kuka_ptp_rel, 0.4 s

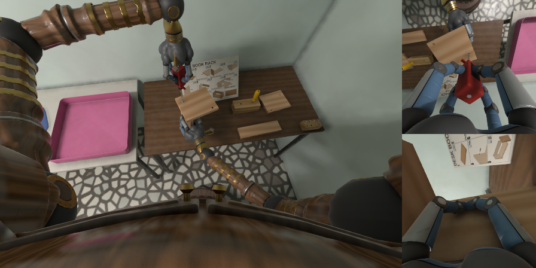R joints -89 -10 41 78 -126 -26 13, 624 107 202, 89 46 -3, -40 73 -55, 16, tips 0 -19 175, 13 -10 174, -2 16 175, -16 7 174. L joints 37 85 -92 107 85 -91 30, 648 111 510, 0 3 -100, -77 64 2, 34, tips 0 26 179, 26 -1 178, -1 -28 179, -28 0 179. Torso joints 619. Base. Camera 97 3 1081, 42 1 -91, 2 -100 0

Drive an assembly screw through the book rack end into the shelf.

R: GRIP(0.6)
L: PTP_REL {A1 0.02, A2 0.00, A3 0.00, A4 0.06, A5 0.00, A6 -0.01, A7 0.05}
L: GRIP(19.7)
